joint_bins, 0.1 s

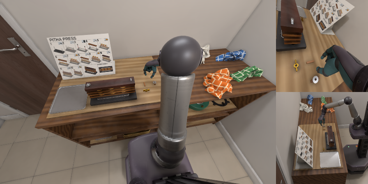R joints 1 27 -25 93 55 68 -92, 536 -31 91, -10 13 -99, 67 74 3, 19, tips 15 23 125, 15 71 125, 7 43 74, -10 41 66, -21 39 60. Torso joints 542. Base. Camera 16 140 600, 60 -11 -80, -17 -98 0

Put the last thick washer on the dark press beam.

130 132 125 130 131 129 120 51 128 128 128 128 128 128 128 128 128 128 128 128 128 128 128 128 128 128 128
